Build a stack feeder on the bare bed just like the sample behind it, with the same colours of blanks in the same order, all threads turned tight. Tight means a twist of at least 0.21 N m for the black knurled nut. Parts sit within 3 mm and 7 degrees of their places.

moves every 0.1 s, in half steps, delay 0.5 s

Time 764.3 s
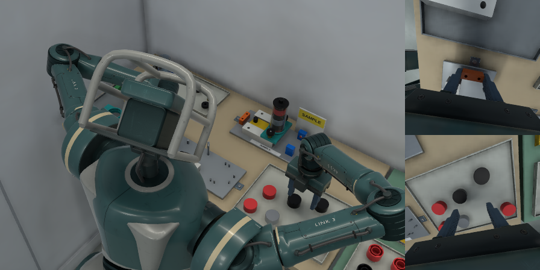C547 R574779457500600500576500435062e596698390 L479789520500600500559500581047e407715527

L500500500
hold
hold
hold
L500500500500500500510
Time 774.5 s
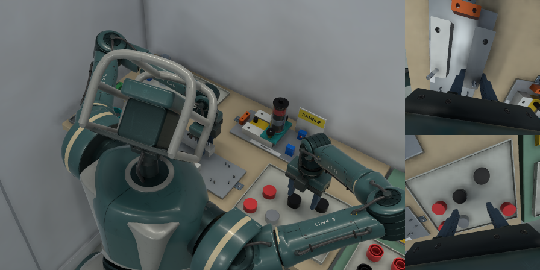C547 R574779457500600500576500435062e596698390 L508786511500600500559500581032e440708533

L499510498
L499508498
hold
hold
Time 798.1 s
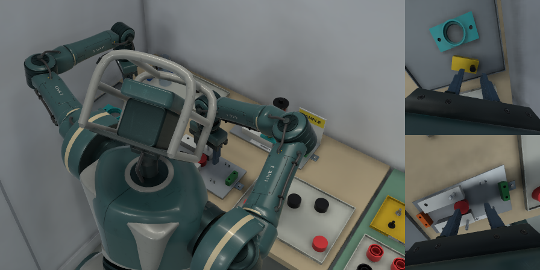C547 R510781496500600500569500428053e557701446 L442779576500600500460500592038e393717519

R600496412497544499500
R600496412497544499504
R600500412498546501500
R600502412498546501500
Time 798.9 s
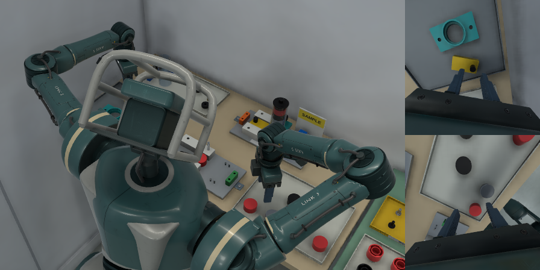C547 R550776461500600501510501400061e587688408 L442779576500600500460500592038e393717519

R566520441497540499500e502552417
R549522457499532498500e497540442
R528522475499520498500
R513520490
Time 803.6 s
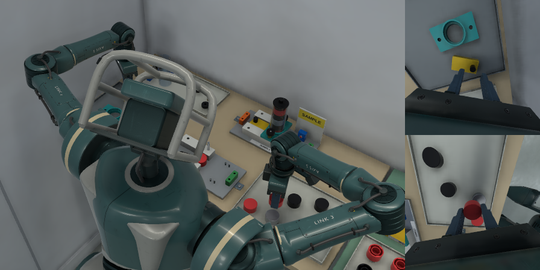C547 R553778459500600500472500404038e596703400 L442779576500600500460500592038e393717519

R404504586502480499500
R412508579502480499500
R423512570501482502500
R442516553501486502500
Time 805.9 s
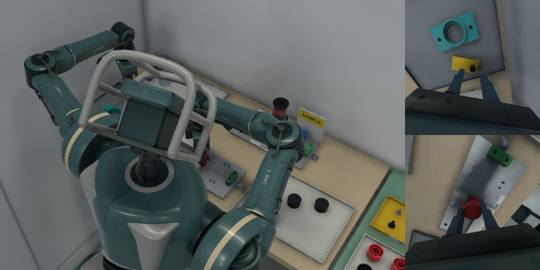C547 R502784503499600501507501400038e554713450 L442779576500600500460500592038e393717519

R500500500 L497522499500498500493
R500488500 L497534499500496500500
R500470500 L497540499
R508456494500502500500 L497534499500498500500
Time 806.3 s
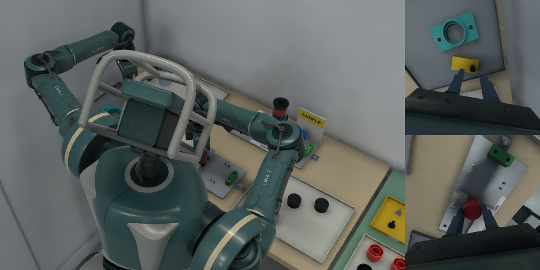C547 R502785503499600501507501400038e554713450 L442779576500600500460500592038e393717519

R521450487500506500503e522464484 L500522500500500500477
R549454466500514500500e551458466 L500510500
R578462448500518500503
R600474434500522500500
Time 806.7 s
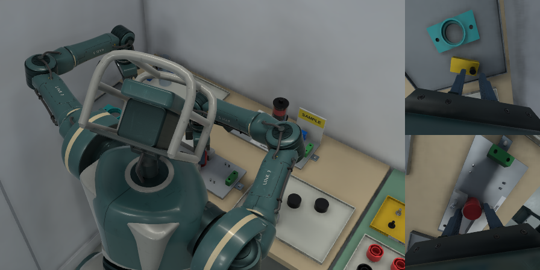C547 R502785503499600501507501400049e554713450 L442783576500600500459500591031e393718519

R608482428498522501500
R613492424498522501500
R614498421498520501505
R614504421497520499500
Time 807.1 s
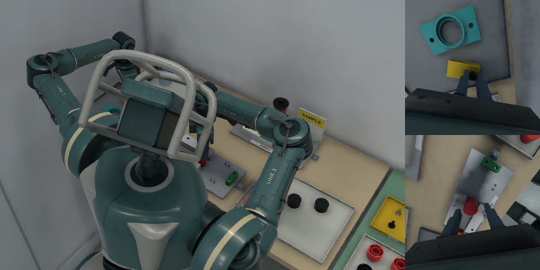C547 R507775500499600501502501400052e559706446 L442788576500600500458500591016e394718520

R614506421497522499500e565498392
R612510422497522499500e555502390
R612512422498520501500e547506385
R606516427498520501500
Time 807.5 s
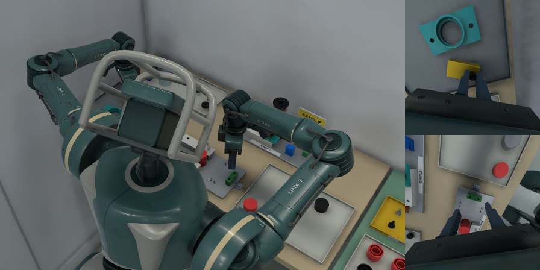C547 R529771485499600501487501401055e579701430 L442788576500600500458500591015e394719520

R596518435499520498503
R579520447497518499500
R563520458497514499500
R539518475500510500500
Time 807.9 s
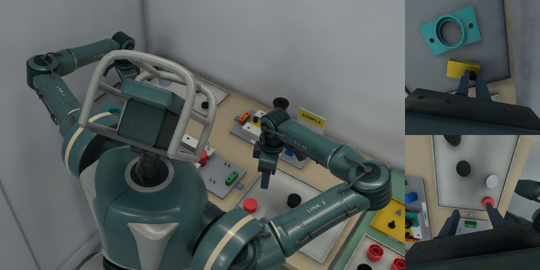C547 R555772467500600501471501404060e595702401 L442788576500600500458500591015e394719520

R520516485500506500500
R508510494
hold
hold
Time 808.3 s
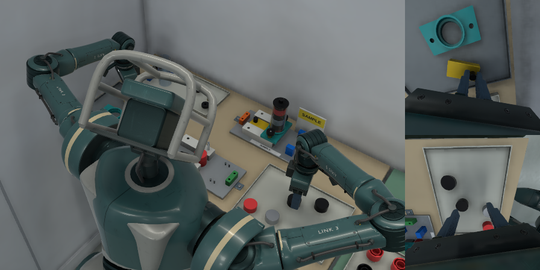C547 R572775456500600501459500409063e599705386 L442788576500600500458500591015e394719520

hold
L500488500
L504476498500498500500
L515464483500494500500
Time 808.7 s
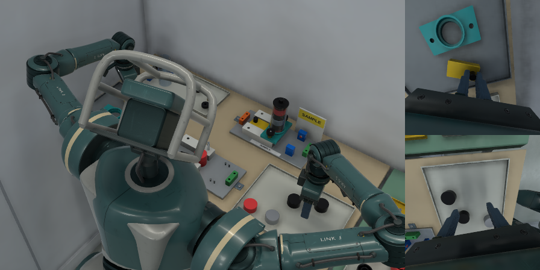C547 R578779452499600500455500411063e600707381 L442788576500600500458500591015e394719520

L528460464500488500500
L546458439500482500500
L561460420500478500500
L572464404500478500500
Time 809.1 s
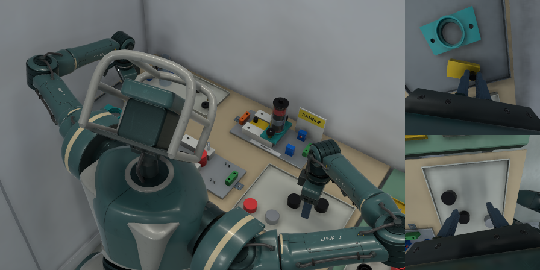C547 R578779452500600500455500411063e600707381 L442787576500600500458500591015e394719520

L577470400499478498500
L578474397499478498500e520480511
L577478395499478498500e529474518
L579482395499478498500e541474524
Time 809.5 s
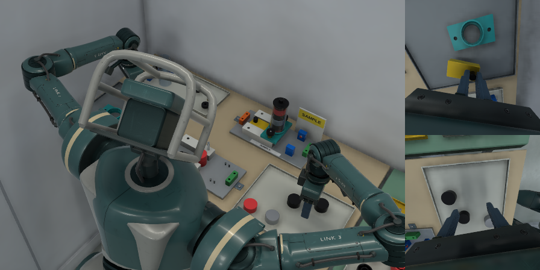C547 R578779452500600500455500411063e600707381 L450778564500600500448500585015e391718518

L578488397497478499500
L573494402497480499500
L568500410499480498500
L557510424499482498500
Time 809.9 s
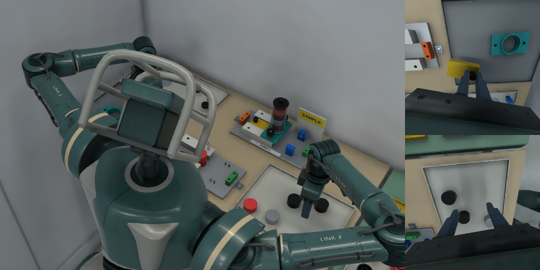C547 R578778452500600500455500411063e600707381 L466772543500600501435499576015e394715520

L545518442497484499500
L526528465497490499500e538490512
L511536485499494498500e522500506
L504532494
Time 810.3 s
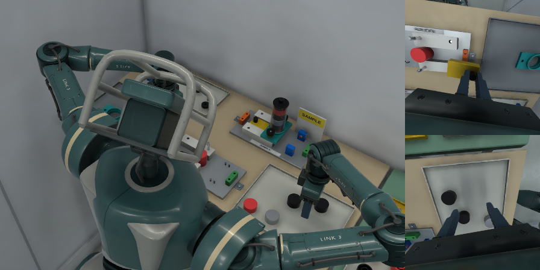C547 R578779452500600500455500411063e600707381 L480770523499600501424499565015e406710526

L501524497500500500500
L500514500
hold
hold
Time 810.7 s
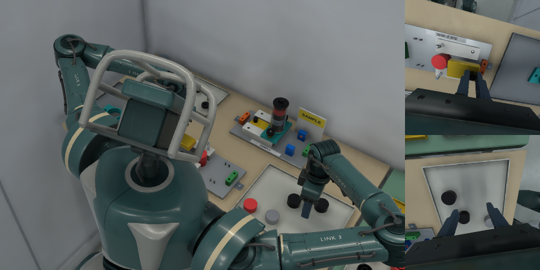C547 R578779452500600500455500411063e600707381 L486775514499600500419500559015e413708529

L500500500
hold
hold
L500500500
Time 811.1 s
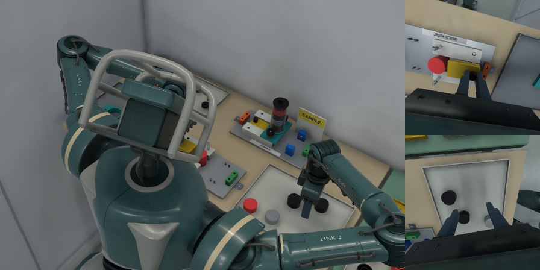C547 R578779452500600500455500411063e600707381 L487779514499600500419499559015e415709529

hold
hold
L500500500
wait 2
L502500499
L506502499500502500500
L510504498
L507506497497502499500
L502510499
L498512501500500500500
L500512500
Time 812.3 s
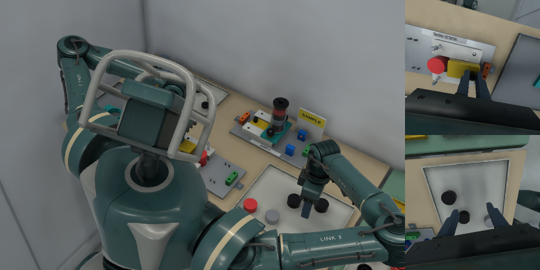C547 R578779452500600500455500411063e600707381 L487779514500600500419500559015e415709529

L500510500
L500512500
L500512500
L500512500
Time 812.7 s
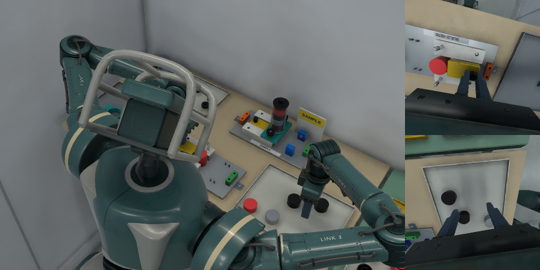C547 R578779452500600500455500411063e600707381 L488781514500600499420501560015e416710530

L500512500
L500512500
L500510500
L500508500
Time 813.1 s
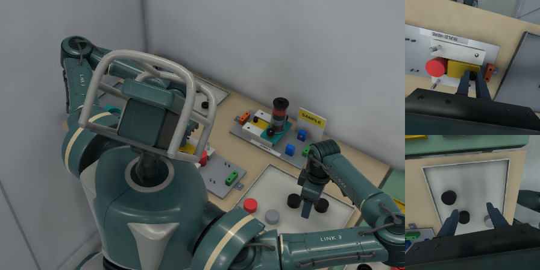C547 R578779452500600500455500411063e600707381 L488783514500600500420500560015e417711530

hold
L500504500
L500500500
hold
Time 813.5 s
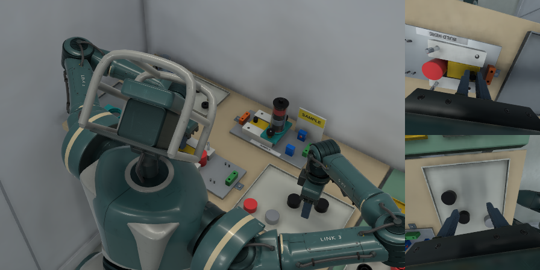C547 R578779452500600500455500411063e600707381 L488786514500600500420500560015e417712530

hold
hold
hold
hold
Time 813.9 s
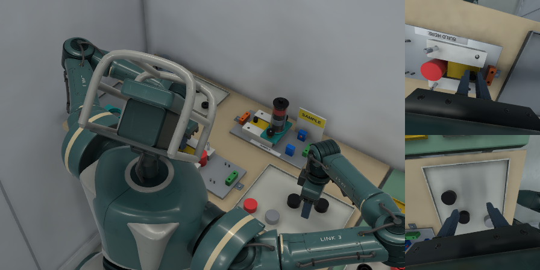C547 R578779452500600500455500411063e600707381 L488787514500600499420500560015e418712530

L500500500500500500510
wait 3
L500494500
L500482500
L498468501500498500500
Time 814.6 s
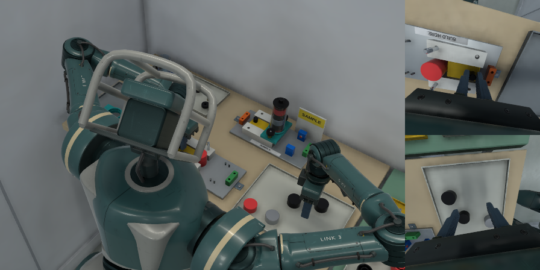C547 R578779452500600500455500411063e600707381 L488787514500600500420500560025e418712530

L494458502500492500500
L480456515500478500512
L455462532500456500500
L428472550500436500526
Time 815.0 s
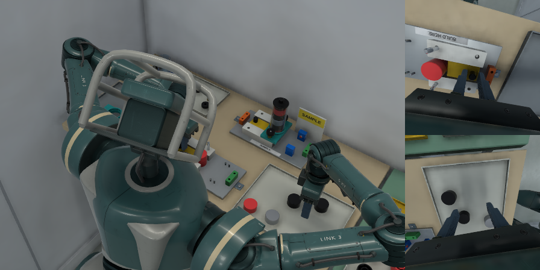C547 R578779452500600500455500411063e600707381 L488785514500600500420500560025e417711530

L406482566500426500500
L393488576500420500522
L389496577501420502500
L389502577501420502516
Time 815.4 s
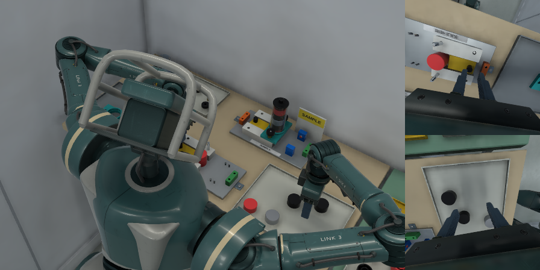C547 R578779452499600500455500411063e600707381 L483777517500600500411500546034e410711528

L389508577501422502500
L393514576501424502506
L399520569501426502500e467528458
L415524560501432502500e476524469
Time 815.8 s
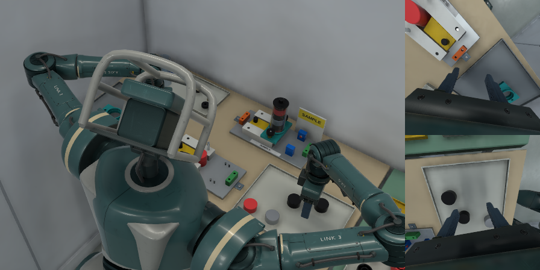C547 R578779452500600500455500411063e600707381 L466774530501600499400501499064e394716520

L433528548501438502500
L455530532502454504500
L477526516503476501500
L492518506503492501500
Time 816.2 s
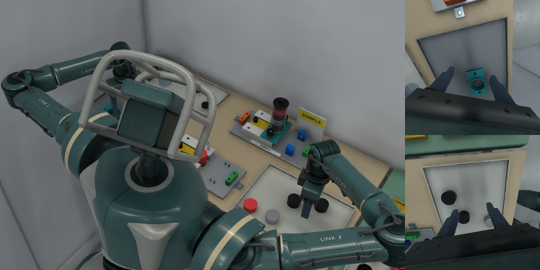C547 R578779452500600500455500411063e600707381 L442776547501600499419500441080e379725506

L498512501
L500506500
hold
hold
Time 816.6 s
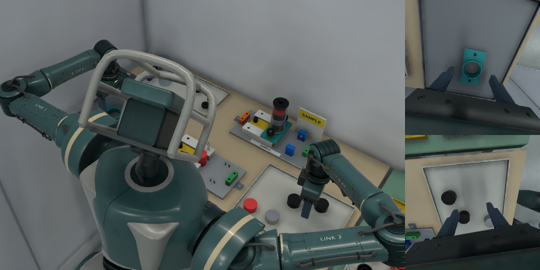C547 R578779452500600500455500411063e600707381 L432782554500600500443500418080e377727503

hold
hold
hold
L500512500500500500497
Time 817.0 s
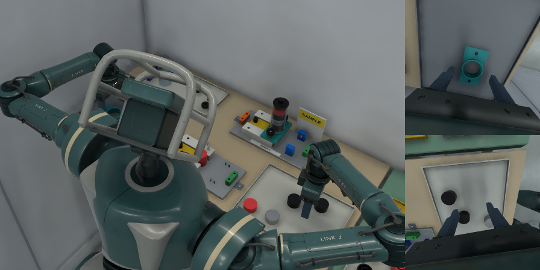C547 R578779452500600500455500411063e600707381 L431783554500600500444500417080e377727503

L500524500500500500494
L500536500
L500540500
L499534498
L500522500
L500510500
L500504500
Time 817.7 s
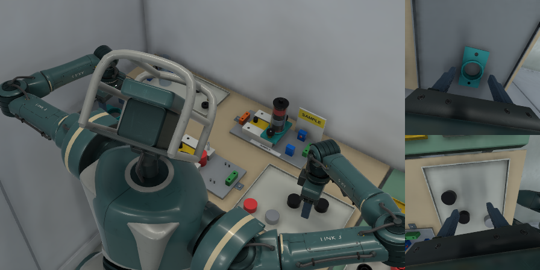C547 R578779452500600500455500411063e600707381 L431787554500600500444500417074e377727503

hold
L500500500500502500474
hold
hold
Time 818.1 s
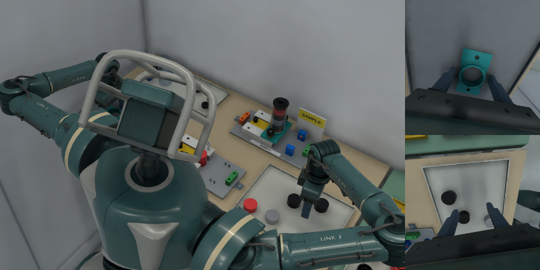C547 R578779452500600500455500411063e600707381 L431793554500600500444500417074e377727503

hold
hold
hold
hold
hold
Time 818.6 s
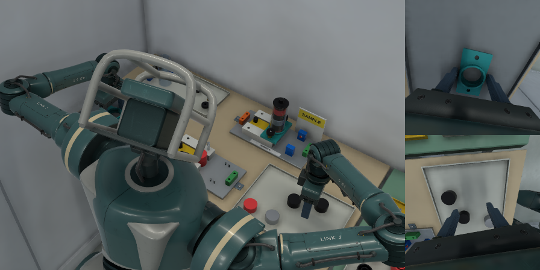C547 R578779452500600500455500411063e600707381 L431793554500600500443500418062e377726504

L500488500
L504476498500502500500
L521464487499516498500
L540460472498532501500
L566456455498548501500
L588456441500558500500
L599460432499560498500
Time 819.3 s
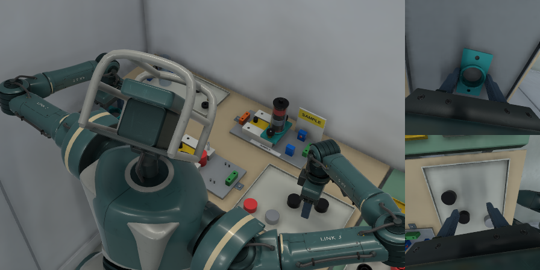C547 R578779452500600500455500411063e600707381 L431792554500600500443500418057e377726503

L605464425499562498500
L609468423497560499500
L610472425497558499500e573456560
L611476425499558498500e589448562
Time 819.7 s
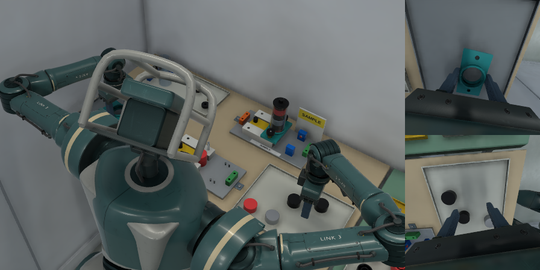C547 R578779452500600500455500411063e600707381 L441783547500600500424500435057e380724507

L610476425499560498500e600444557
L608482422500560500500e613446552
L609484423499562498500e625450543
L600492429497558499500e620462532
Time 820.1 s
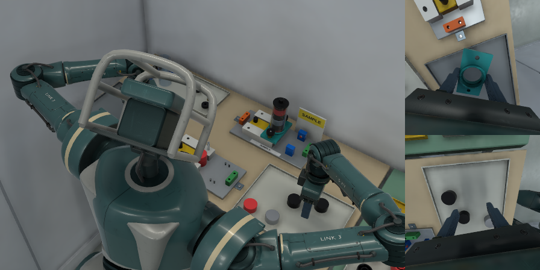C547 R578779452500600500455500411063e600707381 L460777534500600500405500469057e387720514

L589498438497556499500e611472520
L571508452499550498500
L554514464499542498500
L529518481499524498500
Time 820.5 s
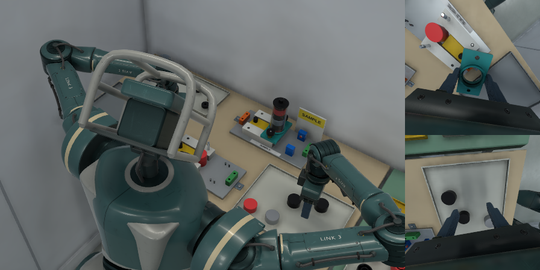C547 R578779452500600500455500411063e600707381 L482772518500600500401500511057e408709527

L512520493
L502514499
L500506500500500500500
hold
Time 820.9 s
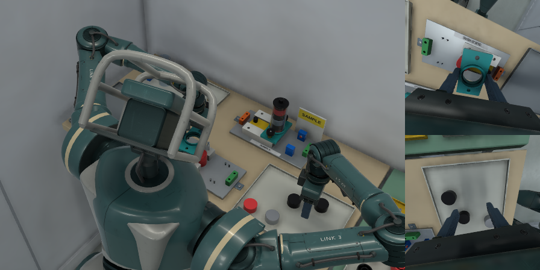C547 R578779452500600500455500411063e600707381 L500772505499600500413500550057e431703531

L501500502
hold
L500502500
hold
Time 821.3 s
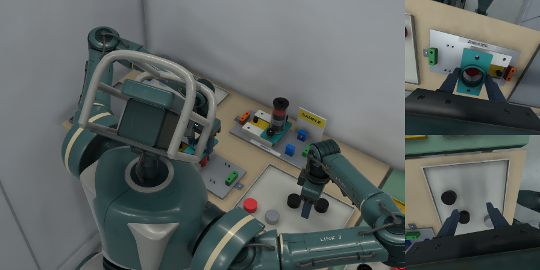C547 R578779452500600500455500411063e599707381 L504775502500600499419500558057e437704532

hold
hold
hold
hold
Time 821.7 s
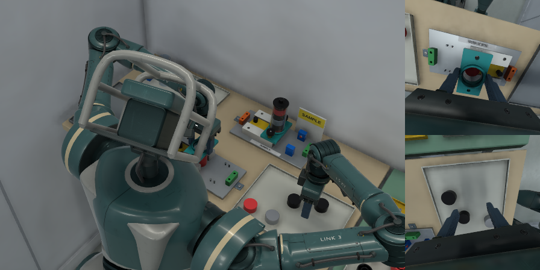C547 R578779452500600500455500411063e600707381 L504775502500600499419500559057e437704532

L500500500
L500504500501500497500
L500508500
L498510501502500499500
L498510501
L499512498
L499512498
L500510500
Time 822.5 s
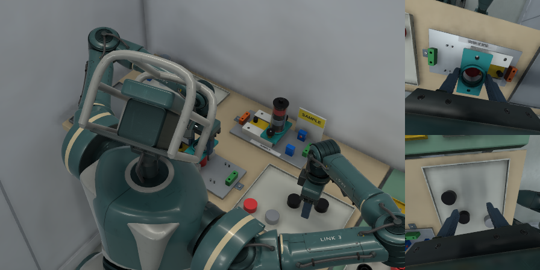C547 R578779452500600500455500411063e600707381 L504776502501600500419501559057e437704532

L500510500
L500510500
L500510500
L500510500
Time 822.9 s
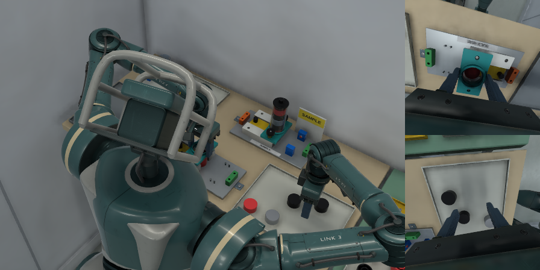C547 R578779452500600500455500411063e600707381 L503779502501600500419500559057e437705532

L500510500
L500510500
L500510500
L500512500
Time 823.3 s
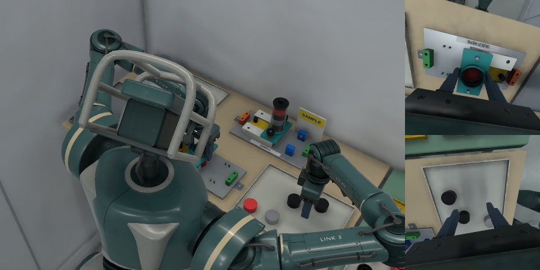C547 R578779452500600500455500411063e600707381 L503781502501600500419500559057e437707533

L500510500
L500510500
hold
L500504500
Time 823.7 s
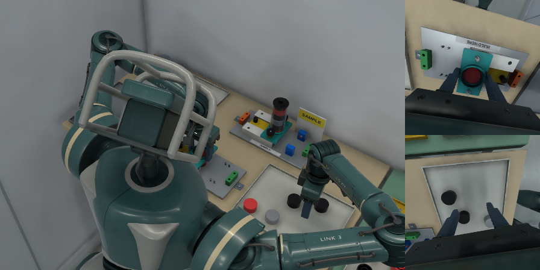C547 R578779452500600500455500411063e600707381 L503783502501600500419500559057e438707533

hold
hold
hold
L500500500500500500510
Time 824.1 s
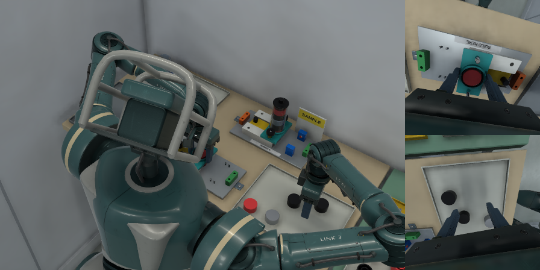C547 R578779452500600500455500411063e600707381 L503785502501600500419500559057e438709533

hold
hold
hold
L500492500
L500478500
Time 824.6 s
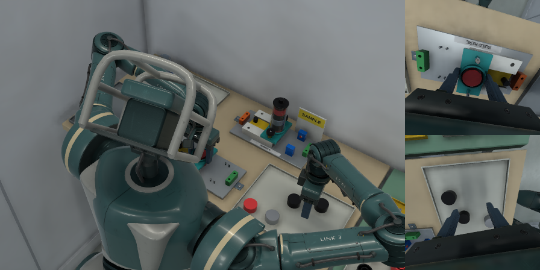C547 R578779452500600500455500411063e600707381 L503786502501600500419500559057e438709533

L502462504500498500500
L502450510500494500500e487470495
L503450532500484500491
L506464565500470500500
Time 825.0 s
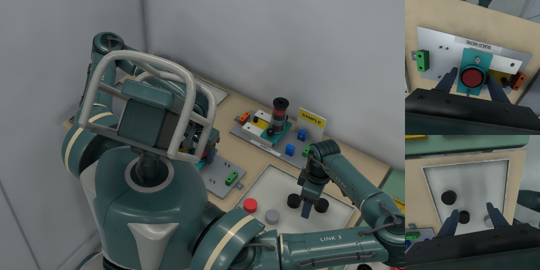C547 R578779452500600500455500411063e600707381 L503785502501600500419500559067e438709533

L506484597500460500488
L509502618500454500500
L507518629501452502493
L508528631501452502500
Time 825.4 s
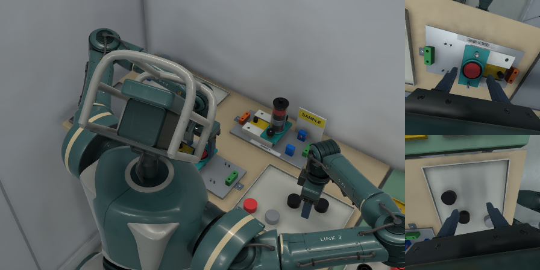C547 R578779452500600500455500411063e599707381 L504776505501600500416501554061e436704532

L508534627501454502496
L510536615500458500500e530516505
L507536599502464499500
L505532578502468499500
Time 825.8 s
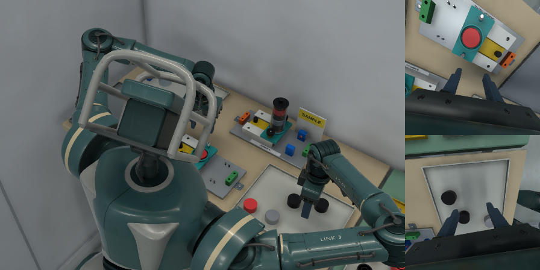C547 R578779452500600500455500411063e600707381 L506774524501600500405501530044e432705532

L506526554503474501500
L503522533503482501500
L503514516502490499500
hold
